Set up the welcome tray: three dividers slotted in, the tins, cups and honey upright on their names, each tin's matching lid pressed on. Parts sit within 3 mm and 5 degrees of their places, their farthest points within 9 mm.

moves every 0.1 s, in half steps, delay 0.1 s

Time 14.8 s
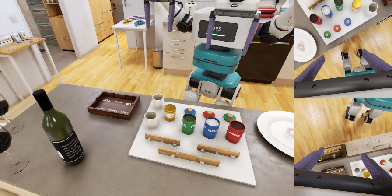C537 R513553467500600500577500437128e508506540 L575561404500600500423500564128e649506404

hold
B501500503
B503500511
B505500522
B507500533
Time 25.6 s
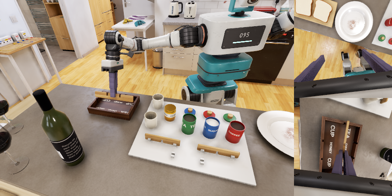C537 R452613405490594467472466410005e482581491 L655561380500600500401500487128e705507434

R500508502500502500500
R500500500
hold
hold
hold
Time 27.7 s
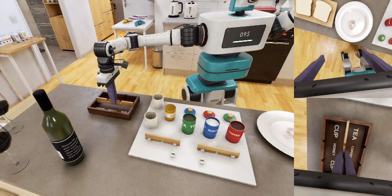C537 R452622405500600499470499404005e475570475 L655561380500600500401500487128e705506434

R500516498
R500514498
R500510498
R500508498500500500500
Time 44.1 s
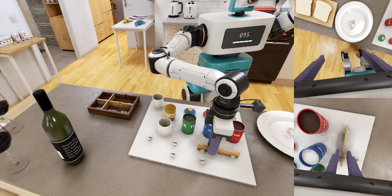C537 R549623333500600500470500405016e508565395 L655561380500600500401500487128e705507434

hold
hold
hold
R498478500
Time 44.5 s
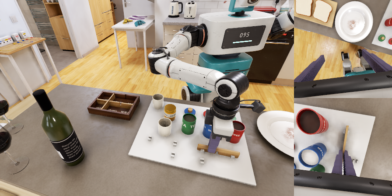C537 R549623333500600500470500405005e508565395 L655561380500600500401500487128e705507434

R493452506
R481428517
R466418529
R454430538501504498500
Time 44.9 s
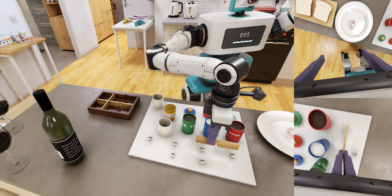C537 R545609336500600499470499405005e505560397 L655561380500600500401500487128e705507434

R447450544503512497500
R454472540505524495500
R464484531504532493500
R465490533506536492500
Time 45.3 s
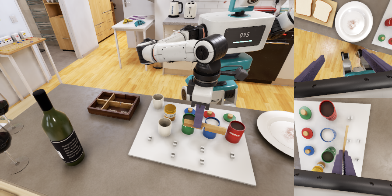C537 R536602344503600501458502409005e498558403 L655561380500600500401500487128e705507434

R458492539506536492500
R447496546504536493500
R437498554504536491500
R430500560506536490500
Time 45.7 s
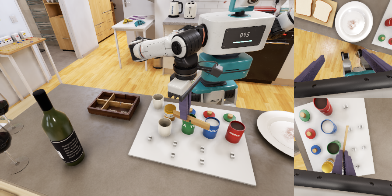C537 R524600355511599502432509427005e486560417 L655561380500600500401500487128e705507434

R428500561506536492500
R428500561504536493500
R428500561504536493500
R427500563506536492500
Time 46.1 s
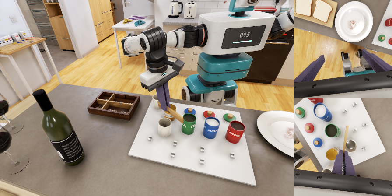C537 R508600368518598501415516449005e477560435 L655561380500600500401500487128e705507434

R428500561506536492500
R428500561506536492500
R428500561504536493500
R426500559504536493500
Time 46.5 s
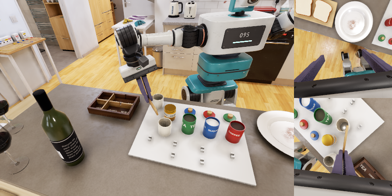C537 R492600382524597499406523475005e473560454 L655561380500600500401500487128e705507434

R428500559504536493500e497506564
R437500552504536493500e499508554
R447502544506536492500
R457504535506536492500
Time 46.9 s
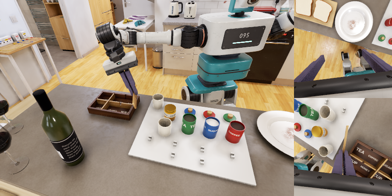C537 R478600394530595495405530503005e473561466 L655561380500600500401500487128e705507434

R462508532504536493500e506488542
R460510532503532495500e506482542
R457516535503524495500e507480537
R450536539501514498500e509484537
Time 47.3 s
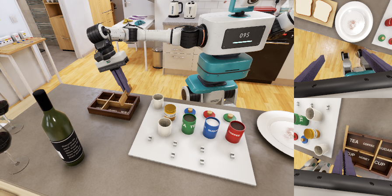C537 R469603401533594490410534526005e474558475 L655561380500600500401500487128e705507434

R446556542e508494531
R462556530e505502521
R485544514e503502512
R497524503
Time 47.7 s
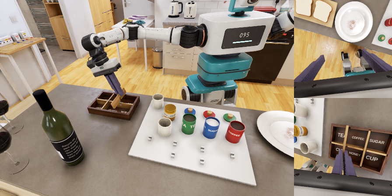C537 R461614408533594490410534528005e476557480 L655561380500600500401500487128e705507434

R500508500500500500500
R500500500
hold
hold
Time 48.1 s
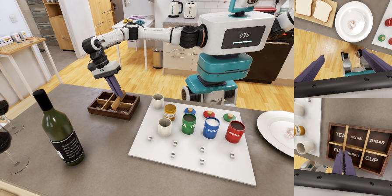C537 R461615408533594490410534528005e476558480 L655561380500600500401500487128e705507434

hold
R500506500
R500510500
R498508500
R496504501
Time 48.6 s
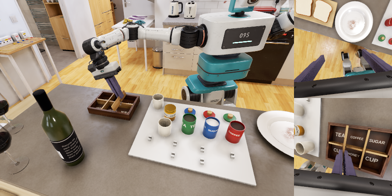C537 R461617408533594490410534528005e476558480 L655561380500600500401500487128e705507434

R498502500500498502500
R500500500501498506500
R500502500504500516500
R500502500508500523500
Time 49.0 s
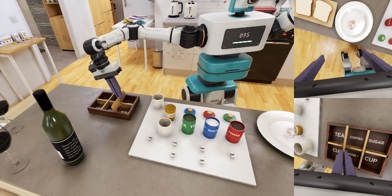C537 R461617408527596491408529528005e476557481 L655561380500600500401500487128e705507434

R502506500509500527500
R502508500509500527500
R502514500508500523500
R502518500507500519500
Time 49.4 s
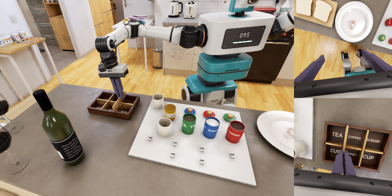C537 R461618407507600497405508529005e476554482 L655561380500600500401500487128e705507434

R502522500505500511500e499502496
R502522500504500507500e497508497
R500522500e497506497
R500522500502500501500e499498496
